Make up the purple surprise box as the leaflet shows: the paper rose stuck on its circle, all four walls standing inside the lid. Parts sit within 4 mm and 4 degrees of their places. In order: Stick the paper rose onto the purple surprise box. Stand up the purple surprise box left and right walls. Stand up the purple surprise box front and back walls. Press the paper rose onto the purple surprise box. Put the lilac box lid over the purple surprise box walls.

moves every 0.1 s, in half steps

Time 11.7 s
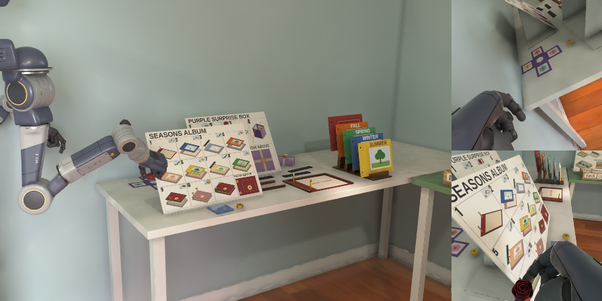C513 R432606621475581553590499544013t515528624i515566625m506545563r490543556l478542551e361607563 L332601671507600499425505434043t514493619i515414619m506456574r490460566l479461560e266603617

R400474530 Lt500500498
R403476541500500500500 Lt501500499
R408480551500502500500e425484507 Lt501500500
R416486559e435484498
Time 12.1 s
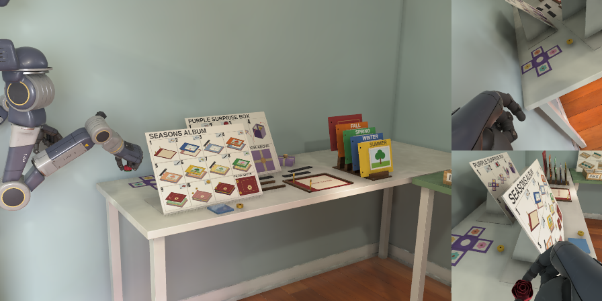C513 R411602631475581553591500542013t515528624i515566625m506545563r490543556l478542551e343604566 L331601671507600499425505434042t515493618i515414619m506456574r490460566l479461560e267603617

R422492567e455486487
R431500578500502502500e482494480
R443506585e514504482
R457512591502502500500
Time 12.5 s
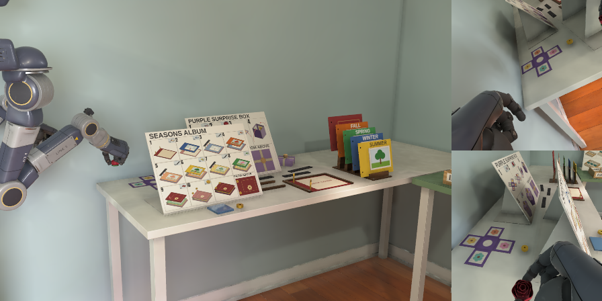C513 R398602646475581553591500542013t515528624i515566625m506545563r490543556l478542551e339603562 L331601671507600499425505434042t515492618i515414619m506456574r490460566l479461560e266603617

R469516597502502500500
R482524591500502500500
R494528582500504500500e676504502
R504530580
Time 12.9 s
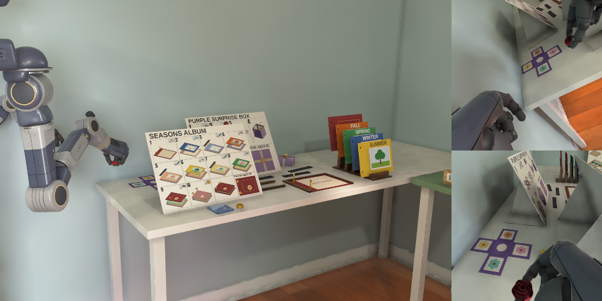C513 R394608669477581554592500540013t515528624i515566625m506545563r490543556l478542551e370606561 L332601671507600499425505434042t515492618i515414619m506456574r490460566l479461560e266603617

R512530586
R521534590500504502500
R529538590
R538542585502504500500e556468564
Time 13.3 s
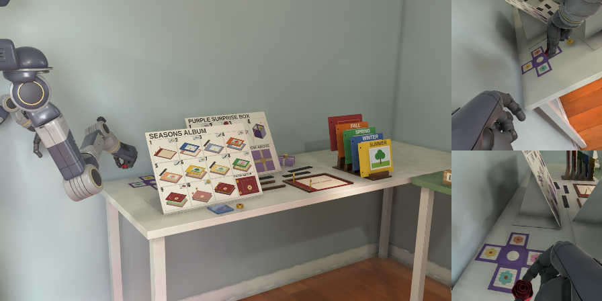C513 R398615686477581554592500538013t515528624i515566625m506545563r490543556l478542551e392600574 L332601671507600499425505434042t515492618i515414619m506456574r490460566l479461560e266603617

R546544581e545468561
R550546576502504501500e532468562 L500498498
R558546572e524466562
R561544567e520464561
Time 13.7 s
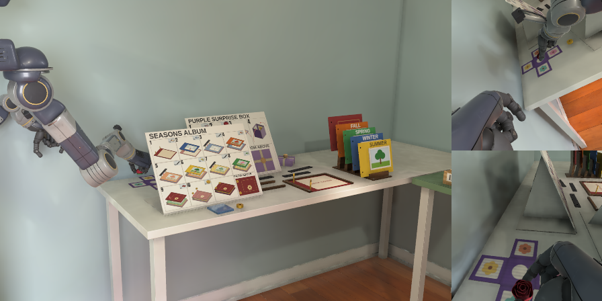C513 R410627706479581555593500537013t515528624i515566625m506545563r490543556l478542551e400592587 L332600671507600499425505434042t515492618i515414619m506456574r490460566l479461560e266603617

R559542559500504500500e513464561
R554538548
R542528535
R530516519
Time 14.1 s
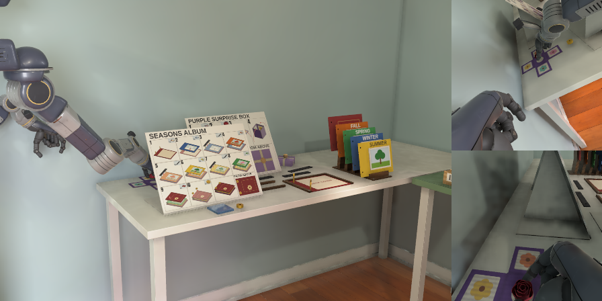C513 R421635716479581555594500535013t515528624i515566625m506545563r490543556l478542551e402585599 L332601671507600499425505434042t515492618i515414619m506456574r490460566l479461560e266603617

R514506507
hold
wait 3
Rt501515496
R501500498
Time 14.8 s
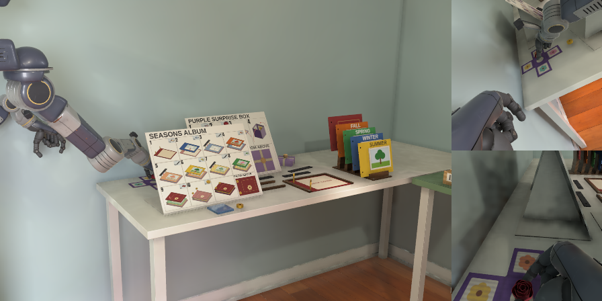C513 R422635716480581555594500535013t515528624i515566625m506545563r490543556l478542551e402584601 L332601671507600499425505434042t515492618i515414619m506456574r490460566l479461560e266603617

hold
R500500498
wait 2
R496508499
R494516500
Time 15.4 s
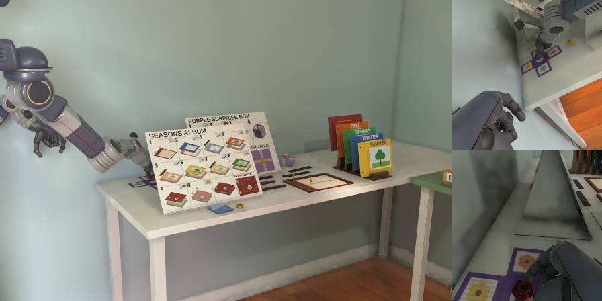C513 R422636716480581555594500535013t515528624i515566625m506545563r490543556l478542551e401585601 L332601671507600499425505434042t515492618i515414619m506456574r490460566l479461560e266603617

R496516501
R500510500
R500504498
R499504496
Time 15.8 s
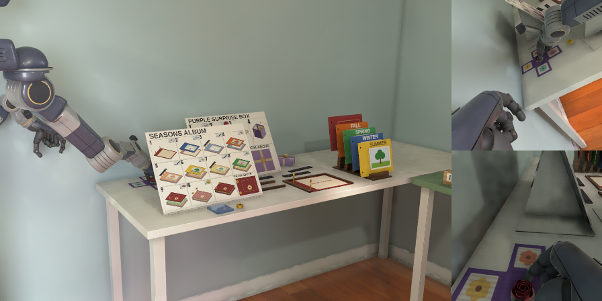C513 R421639717480581555594500535013t515528624i515566625m506545563r490543556l478542551e400585602 L331601671507600499425505434042t515492618i515414619m506456574r490460566l479461560e266603617

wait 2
R500502498
R497500497
R489500482
R479502468500502500500
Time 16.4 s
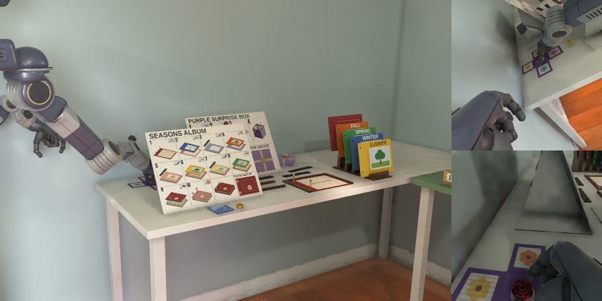C513 R420639715480581555594500535013t515528624i515566625m506545563r490543556l478542551e400586600 L332601671507600499425505434042t515492618i515414619m506456574r490460566l479461560e266603617

R473500457500512500500 L499498496
R468500455500522500500e480528470
R468502455500530500500e476526477
R468502457500534500500
